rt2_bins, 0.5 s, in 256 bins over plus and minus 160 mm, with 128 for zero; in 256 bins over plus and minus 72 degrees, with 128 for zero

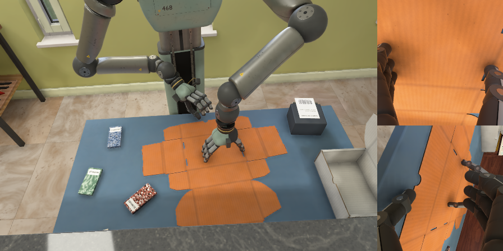R 297 29 55, 67 52 -53, 41 33 85, 70, tips 0 -45 145, 23 42 146, 0 42 146, -23 42 146. L 484 79 20, 0 0 -100, 0 100 0, 126, tips 0 76 145, 23 -74 147, 0 -74 147, -23 -74 147. Base. Camera 1023 -93 858, -64 5 -77, 15 99 -6

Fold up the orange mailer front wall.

0 128 128 128 128 128 128 114 128 128 128 128 128 128 128 128 128 128 128 128 128 128 124 128 128 128 0 128 128 128 128 128 128 128 128 128 128 128 128 128 128 128
